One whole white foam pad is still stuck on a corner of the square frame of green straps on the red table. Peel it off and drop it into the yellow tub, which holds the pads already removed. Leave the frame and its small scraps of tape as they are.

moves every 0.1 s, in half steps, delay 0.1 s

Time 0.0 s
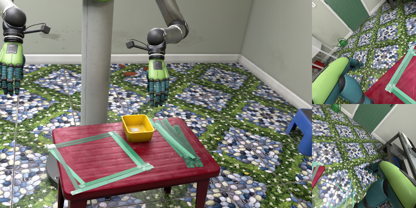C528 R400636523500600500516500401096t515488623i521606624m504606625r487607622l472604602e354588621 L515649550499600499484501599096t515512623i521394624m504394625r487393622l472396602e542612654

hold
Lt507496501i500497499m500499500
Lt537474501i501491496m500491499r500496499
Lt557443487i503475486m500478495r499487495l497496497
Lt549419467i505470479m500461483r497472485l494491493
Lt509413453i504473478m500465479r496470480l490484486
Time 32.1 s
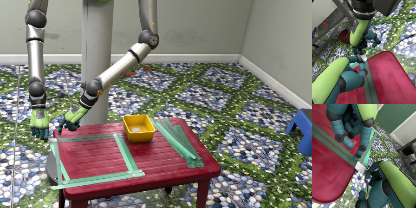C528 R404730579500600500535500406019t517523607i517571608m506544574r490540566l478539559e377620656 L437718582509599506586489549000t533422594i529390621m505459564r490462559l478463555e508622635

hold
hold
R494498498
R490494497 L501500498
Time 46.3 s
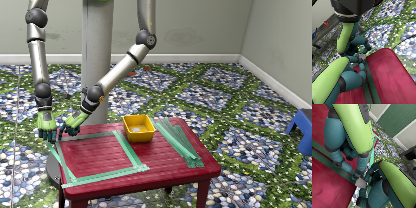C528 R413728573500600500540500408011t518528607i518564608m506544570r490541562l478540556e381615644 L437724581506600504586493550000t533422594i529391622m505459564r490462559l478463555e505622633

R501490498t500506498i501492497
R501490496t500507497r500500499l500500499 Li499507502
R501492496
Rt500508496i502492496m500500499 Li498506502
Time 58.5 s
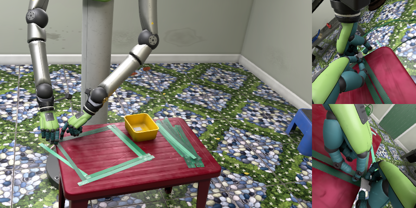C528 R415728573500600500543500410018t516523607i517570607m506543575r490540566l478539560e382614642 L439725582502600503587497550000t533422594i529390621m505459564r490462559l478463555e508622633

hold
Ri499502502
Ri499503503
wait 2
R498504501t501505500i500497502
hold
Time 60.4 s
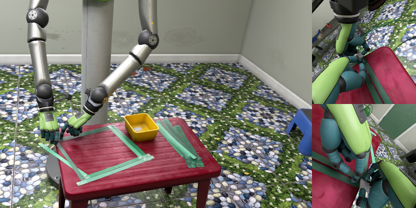C528 R415728573500600500543499410011t518528606i518565607m506543569r490540561l479540555e383613640 L438725582502600503587497550000t533422594i530390621m505459564r490462559l478463555e508622633

R498504506m500500497r500501497l500501498 L501504498
R498504508
Rm500501497l500501498 L502504499
R495504509r500501499
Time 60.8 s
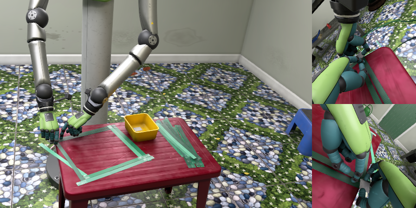C528 R415728573500600500543499410011t518528606i518565607m506543565r490541558l479541552e383613641 L438725582502600503587497550000t533422594i529390621m505459564r490462559l478463555e508621632

R495504509
R495504509
R495504509m500501499r499501499l500501499 Li497501500
hold
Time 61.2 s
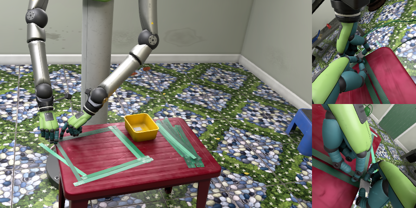C528 R415728573500600500543499410011t518529606i518565607m506544563r490542557l478541551e382614642 L438725582502600503587497550000t533422594i530390621m505459564r490462559l478463555e508621632

hold
hold
Li497502501
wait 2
R497504503500500500500
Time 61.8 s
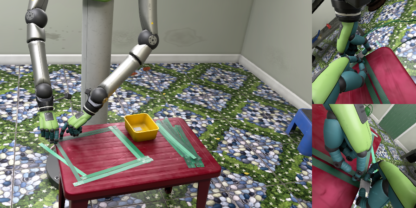C528 R415728574500600500543499410011t518529606i518565607m506545562r490542556l478542550e381614643 L438725582502600503587497550000t533422594i529390621m505459564r490462559l478463555e508621632

R499504502498500499500 Li498502501
R499502502496500499500
hold
R499504504t499503499i500495498m500499502r500500501l501500501
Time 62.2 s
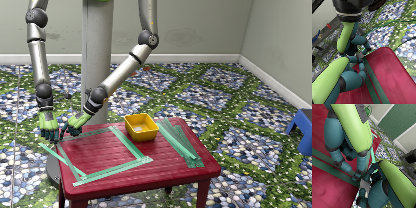C528 R415728573501600498543497410011t518529606i518565607m506545562r490542556l478542550e381615643 L438725582502600503587497550000t533422594i528390621m505459564r490462559l478463555e508621632

Li499502501
Rm500499503r500500502l501499502
R497502503500500500500
hold
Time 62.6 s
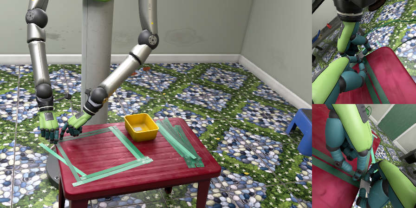C528 R415728573501600497543497410011t518529606i518565607m506544565r490542557l479542552e382615643 L438725582502600503587497550000t533422594i528390621m505459564r490462559l478463555e508621632

hold
R497504503m500500501r500500501l500500501 Li499502501
R497506503m500500503r500499502l500499502
Rr500499503l500499503
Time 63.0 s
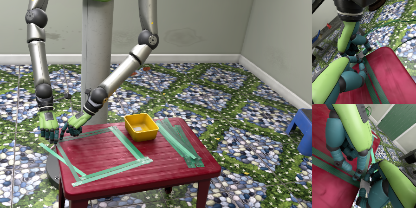C528 R415728574501600497544497410011t518529606i518565607m506544566r490542559l479541553e381615643 L438725582502600503587497550000t533422594i528390622m505459564r490462559l478463555e508621632

Rm500500503
Rr500500502l501500502
Li500502501
Rm500500501
Li500501500
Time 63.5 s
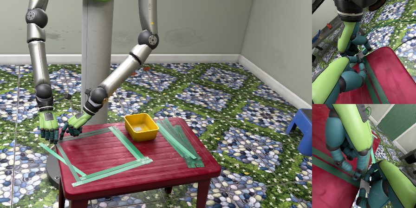C528 R415728573502600497543497410011t518529606i518565607m506544570r490541562l479540556e382614643 L438725582502600503587497550000t533422594i529390621m505459564r490462559l478463555e508621632

hold
hold
Li500502500
hold
Li500503501
hold
Li499504502
Li499503501
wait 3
Li500503502
hold
hold
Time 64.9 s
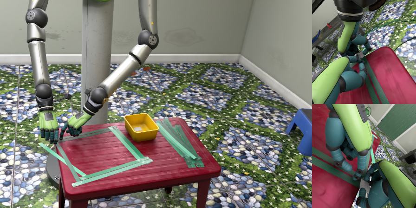C528 R415728573502600497543497410011t518529606i518565607m506544570r490541562l479540556e382614643 L438725582502600503587497550000t533422594i529390621m505459564r490462559l478463555e508621632

Rt499502500i501494498 L502502501
R499502502 L502498501i500501500
R499502504 L499494502i500502500
R498502506 L497494505i500501500
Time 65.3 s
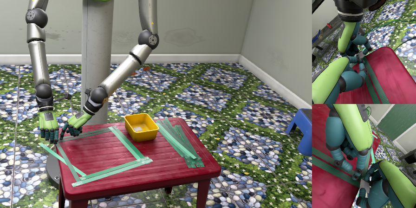C528 R415728573501600497543497410011t518528606i518565607m506544570r490541562l479540556e382614643 L439725582502600503587497550000t533422594i529391622m505459564r490462559l478463555e508621633

R496502507 L494496507
R495502509m500500499 L494500509i500498499
Rr500500499l500500499 L495502509
L498504506
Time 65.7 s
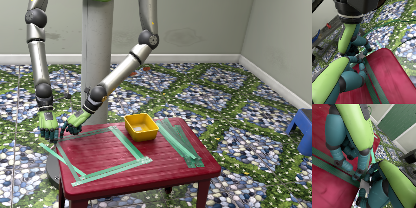C528 R414728574501600497543497410011t518528607i518564607m506544570r490541562l479540556e380616645 L438724583503600503587496550000t533422594i529392622m505459564r490462559l478463555e508622634

L500506500
L501508498
L502508501
L503510503
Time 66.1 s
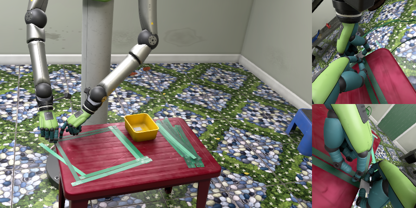C528 R414728574501600497543497410011t518528607i518564607m506544569r490541561l479540556e380616646 L437725584502600503587497550000t533422594i529390621m505459564r490462559l478463555e507622634

L503512503i500501501
L505512503
hold
L504512501
